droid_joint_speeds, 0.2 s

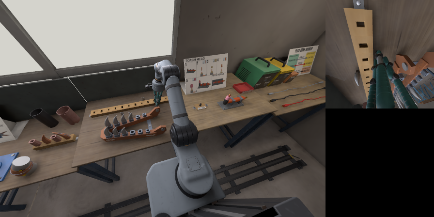R joints 3 -1 52 67 -15 82 17, 649 20 51, -13 14 -98, -72 -70 -1, 21. Torso joints 699. Base. Camera 15 148 729, 62 -17 -76, -27 -96 0

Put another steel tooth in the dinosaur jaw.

[0.01, -0.01, -0.08, -0.03, -0.06, 0.14, -0.03, 1.00, 0.000, 0.000, 0.000, 0.00]
